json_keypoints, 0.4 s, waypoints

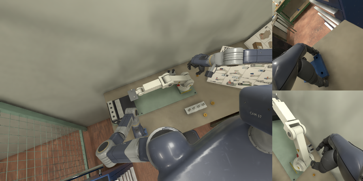R 403 -129 363, 0 0 -100, 91 42 0, 21, tips 15 22 124, 15 72 126, 7 43 74, -10 40 66, -22 39 60. L 228 326 19, 0 0 -100, 100 -6 0, 88, tips 15 6 124, 23 -95 127, 6 -99 125, -10 -40 66, -22 -39 59. Base. Camera 98 245 1065, 41 -3 -91, -34 -93 -13
{"right": {"points": [402.3, -128.5, 482.6, 384.1, -137.5, 362.6, 421.3, -120.0, 362.7], "thumb": [15.1, 21.7, 124.3], "index": [14.8, 72.3, 125.8], "middle": [6.6, 43.5, 74.0], "ring": [-9.8, 40.3, 65.9], "little": [-21.6, 39.0, 59.7]}, "left": {"points": [228.4, 325.5, 138.9, 281.7, 323.1, 18.7, 174.3, 329.2, 19.1], "thumb": [15.0, 5.6, 124.4], "index": [23.1, -94.8, 127.4], "middle": [6.1, -99.1, 125.3], "ring": [-9.9, -40.2, 65.8], "little": [-21.6, -39.4, 59.3]}, "base": [0.0, 0.0, 0.000]}

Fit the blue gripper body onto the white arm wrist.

{"right": {"points": [402.0, -128.5, 482.7, 383.9, -137.3, 362.6, 421.1, -120.0, 362.7], "thumb": [15.0, 21.8, 124.3], "index": [14.6, 71.9, 125.7], "middle": [6.5, 43.7, 73.4], "ring": [-9.8, 40.4, 65.7], "little": [-21.4, 39.0, 59.7]}, "left": {"points": [228.2, 325.6, 137.4, 279.6, 323.2, 17.2, 176.2, 329.1, 17.5], "thumb": [15.0, 0.6, 124.4], "index": [24.1, -104.8, 124.4], "middle": [6.1, -94.1, 125.3], "ring": [-9.9, -40.2, 66.0], "little": [-21.3, -39.4, 58.5]}}
